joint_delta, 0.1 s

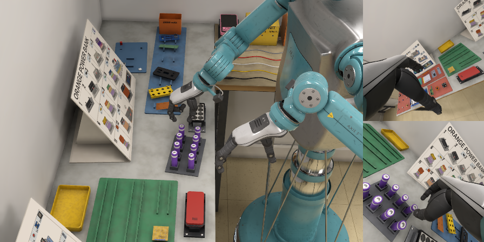R joints 44 10 -59 106 3 -105 69, 463 -33 923, 0 0 -100, 98 -20 0, 18, tips 15 24 124, 15 70 125, 6 43 74. L joints 11 83 27 124 82 -89 31, 393 409 1179, 0 0 -100, -100 0 0, 96, tips 15 12 123, 21 -106 124, 4 -106 125. Torso joints 350. Base. Camera 664 1145 1997, -12 -73 -67, -99 16 1

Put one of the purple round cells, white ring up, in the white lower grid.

R492503496492494515503499t500500500i500500500m500500500 B500500500
